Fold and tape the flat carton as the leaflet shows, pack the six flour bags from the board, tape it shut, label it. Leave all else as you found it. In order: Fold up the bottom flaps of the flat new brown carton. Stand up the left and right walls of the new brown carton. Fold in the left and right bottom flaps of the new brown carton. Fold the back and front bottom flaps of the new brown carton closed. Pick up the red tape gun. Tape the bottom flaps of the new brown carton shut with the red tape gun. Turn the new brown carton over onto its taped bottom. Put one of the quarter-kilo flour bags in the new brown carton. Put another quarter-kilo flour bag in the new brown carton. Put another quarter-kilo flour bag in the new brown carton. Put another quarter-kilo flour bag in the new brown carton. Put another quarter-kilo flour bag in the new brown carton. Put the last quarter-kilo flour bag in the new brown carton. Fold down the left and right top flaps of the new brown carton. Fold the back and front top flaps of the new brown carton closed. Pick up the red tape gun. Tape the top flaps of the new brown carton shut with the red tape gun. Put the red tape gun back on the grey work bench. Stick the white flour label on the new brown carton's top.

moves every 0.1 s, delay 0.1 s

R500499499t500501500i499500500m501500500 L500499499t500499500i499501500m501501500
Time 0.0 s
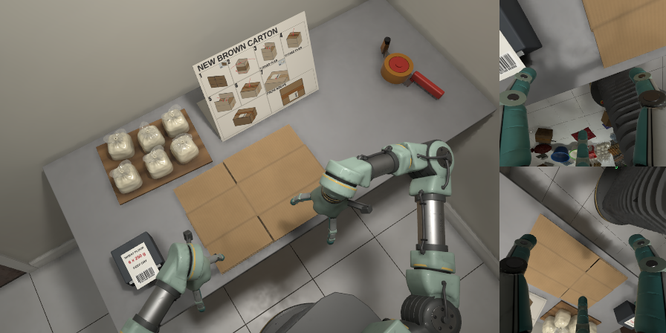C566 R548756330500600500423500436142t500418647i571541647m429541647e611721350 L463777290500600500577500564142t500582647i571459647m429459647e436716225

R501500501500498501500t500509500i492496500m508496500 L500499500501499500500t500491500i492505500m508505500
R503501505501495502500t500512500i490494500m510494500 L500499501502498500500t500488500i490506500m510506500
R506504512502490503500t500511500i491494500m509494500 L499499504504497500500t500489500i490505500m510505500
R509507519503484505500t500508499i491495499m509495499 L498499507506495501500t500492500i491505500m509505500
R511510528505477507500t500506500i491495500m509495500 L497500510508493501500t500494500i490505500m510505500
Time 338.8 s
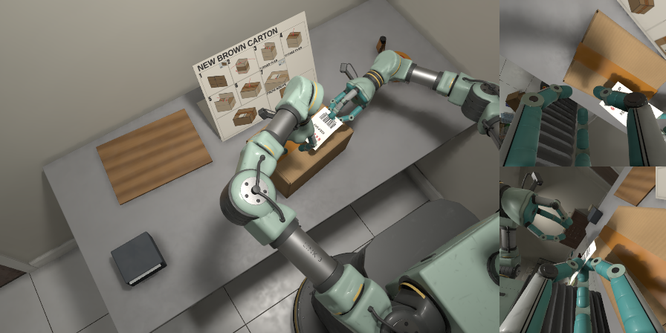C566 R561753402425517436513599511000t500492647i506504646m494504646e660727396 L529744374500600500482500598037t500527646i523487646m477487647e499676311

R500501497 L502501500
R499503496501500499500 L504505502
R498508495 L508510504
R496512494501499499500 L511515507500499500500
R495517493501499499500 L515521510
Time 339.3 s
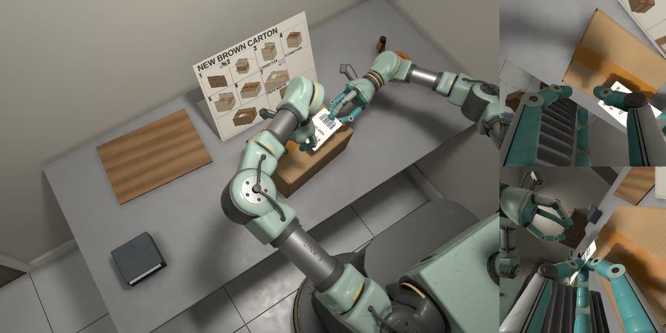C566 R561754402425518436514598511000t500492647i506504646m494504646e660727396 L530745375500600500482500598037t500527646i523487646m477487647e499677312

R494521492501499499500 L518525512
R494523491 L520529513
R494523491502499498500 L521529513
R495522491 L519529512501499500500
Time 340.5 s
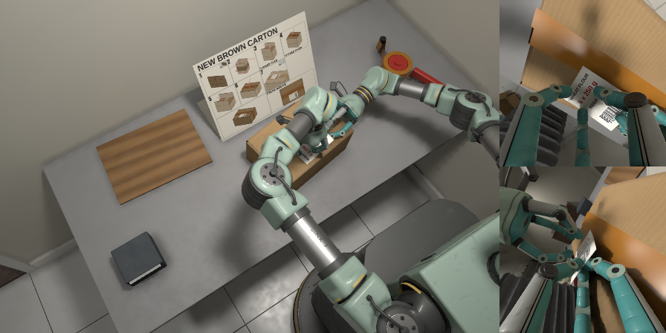C566 R558771398427525436519597516000t500492647i506504646m494504646e653734393 L542769385500600500481500598037t500527646i523487646m477487647e509693324

L500513499500500500500
L500510498
L500507498
hold
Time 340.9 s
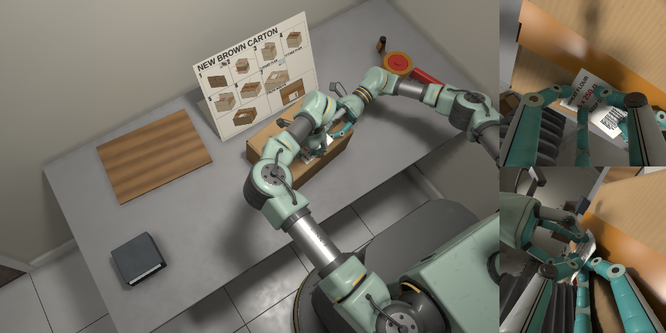C566 R558772399427526436519597517000t500492647i506504646m494504646e653734393 L543773385500600500481500598037t500527646i523487646m477486646e509696325

hold
Lt500498500i497501500m502502500
R500498498 Lt500495499i493504498m506505498
Lt500492498i489506496m510507496
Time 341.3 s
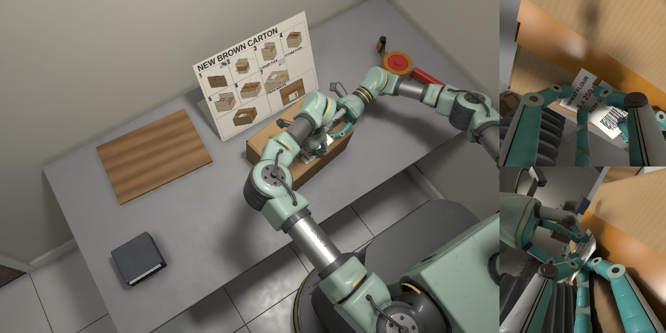C566 R558772398427526436519597517000t500492647i506505646m494504646e653734393 L543773385500600501480499598036t500526646i523487646m478486646e509697325

Li492504497m507505497
Rt500507496i493495495m508495495 Lt500505502i506496502m494497502
Rt500502499i497498499m503498499 Lt500509503i509495503
Rt500499500i501501500m499500500 Lt500511504
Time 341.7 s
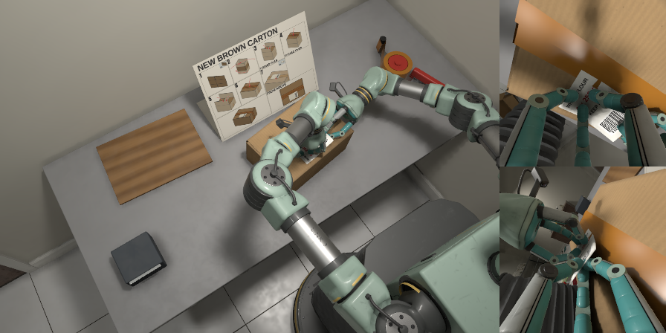C566 R558772398427526436519597517000t500492647i506504646m494504646e653734393 L542774385500600501480499598020t500519644i515491644m485491644e509697325

Rt500498500i502501500m498501500 Lt500510504i507496503m494496503
Rt500497500i503502500m497502500 Lt500510504m494496503
Rt500496500i503502500m496502500 Lt500510503i505496502
Rt500491500i509505500m489505500 Lt500510503i505497502m494496502
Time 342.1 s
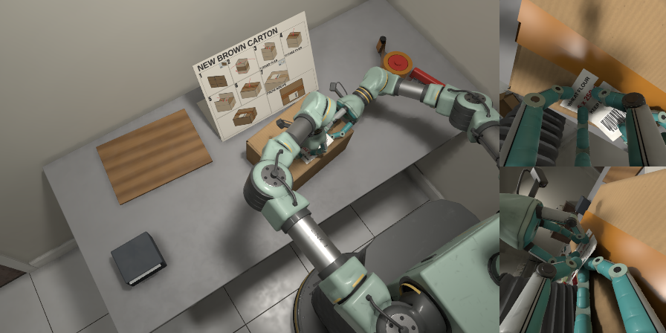C566 R558772398427526436519597517003t500490647i508506646m493505646e653734393 L543774385500600501480499598031t500524646i521488646m480488646e509697325

Ri511505500m487505500 Li505497502m494496502
Rt500495499i511504500m486505500 Lt500509503i505497502m493497502
Ri509504501m492503501 Li503499501m494497502
Ri506504501 Lt500507502
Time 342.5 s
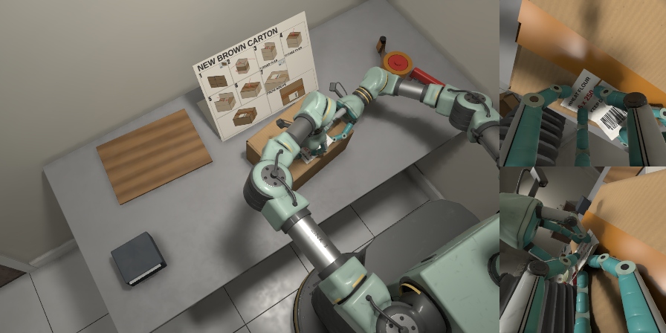C566 R558772398427526436519597517023t500481647i517509646m482510646e653734393 L543774385500600501480499598038t500527647i523486647m477487646e509697325

R502501501
R504500503m500501500 Lt500506501
R508500506i501503501m501501500 Li502499500
R513498510501500499500m502501500 Lt500505501i501499500m496498502
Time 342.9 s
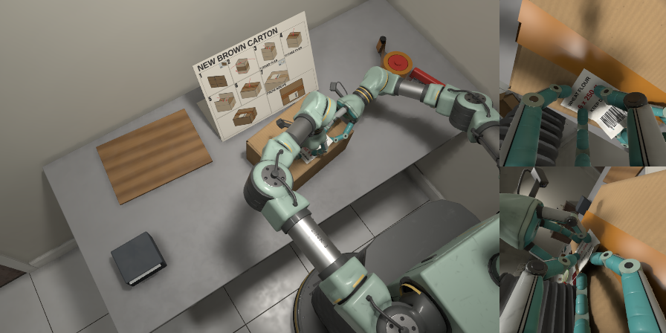C566 R558771398427526436519597517028t500481646i521510646m479510646e653734393 L543773385500600501480499598039t500528647i524486647m477486647e509697325

R519493515502500498500i499503501m503501500 Lt500503501
R523485518503500496500i498503501m503501501 L500503499
R525473520504500495500i498502501 L500501498t500502501
R525461521505500494500i496498500m502499500 L500499498
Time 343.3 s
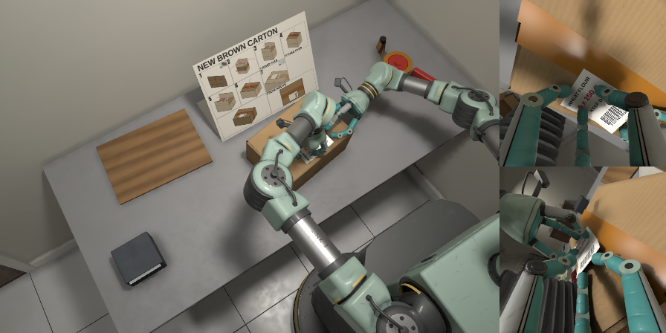C566 R563770403428528437521596519027t500481646i521513647m482511647e655732394 L543773385500600501480499598040t500529647i524486647m477486647e509697325

R524450520506500493500i497497499 L501496498t500501501i499501500m496499502
R523442519506500493500e517454511 L502493499
R520442515506500494500 L506490503t500499500m497500501
R517447512504500495500i499499500 L510490507t500497499i499501500m500501500
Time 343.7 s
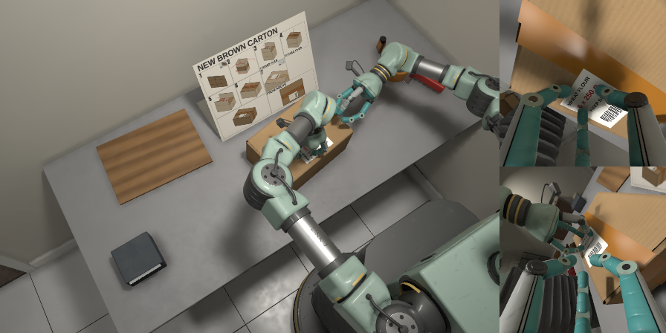C566 R570758410430536439527593524023t500481646i517511647m483510647e662721398 L543773385500600500481500598042t500530648i524486647m474485648e509696325

R512459507503500497500 L514494510m503501499
R509471505502500498500 L516500512t500498499m503501498
R505483502 L514505511
R502490500 L511508509m501501499
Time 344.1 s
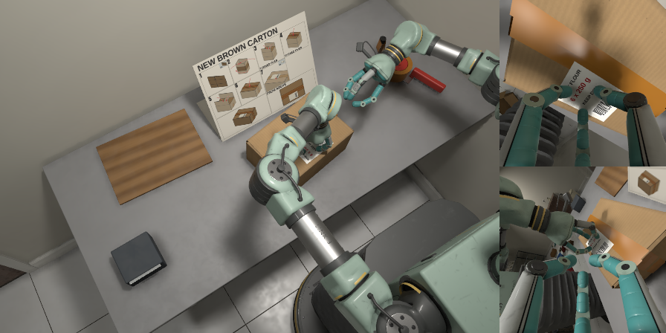C566 R575744413431542440531591527023t500481646i517510647m483510647e666711399 L546771388500600500481500598039t500527647i523487647m476486647e513695328

L506508505
L503507501
L501502499
L502498499m501500500
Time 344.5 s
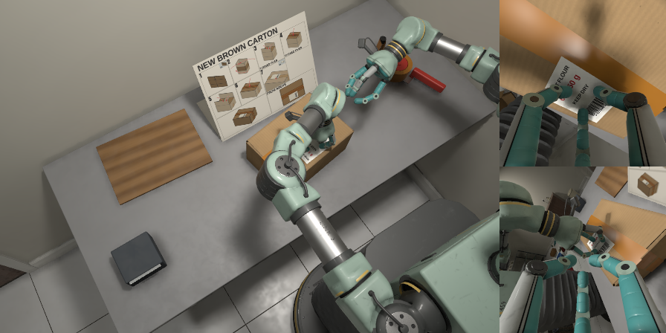C566 R576742414432542440532591528023t500481646i516510647m483510647e667709399 L549773391500600500480500598038t500527647i523487647m477487646e516697330

L505495502
L509492506
L511492509
L512495509
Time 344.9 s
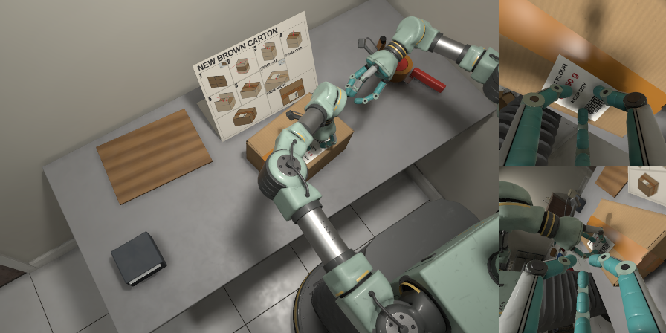C566 R576742414432542440531591528023t500481646i516510647m483510647e667709399 L550773392500600500481500598037t500527647i523487647m477487646e518697331

L511501507
L509505506
L505507503
L502507501
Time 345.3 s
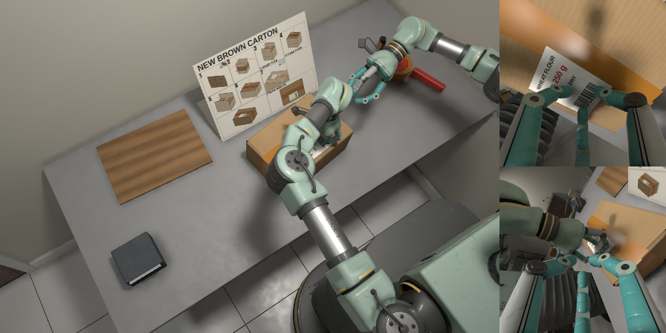C566 R576742414432542440531591528023t500481646i516510647m483510647e667709399 L554773395500600500481500598037t500527647i523487647m477487646e522697333

hold
hold
Lm499500500
hold
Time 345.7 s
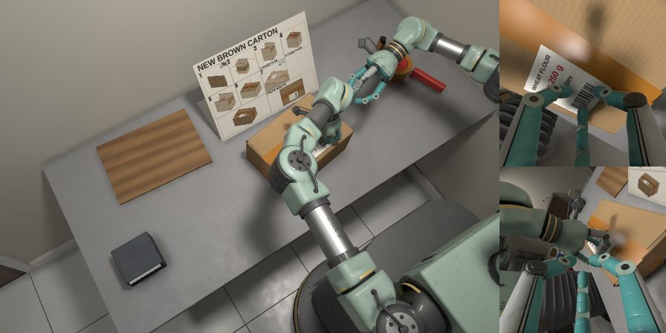C566 R576742414432542440531591528023t500481646i516510647m483510647e667709399 L554774395500600500480500598037t500527647i523487647m478487646e523698334

hold
Lm499500501
L500503498i499500500
L500500498
Rt500499500i501501500m499500500 L499495497t500501500i501499500m497499501
L498487496t500502500
R500498498t500496500i504502500m496502500 L495477494t500504500i504498500m494497501
R502496499t500495500i505502500m495503500 L491465490t500505500i504498500m495497500
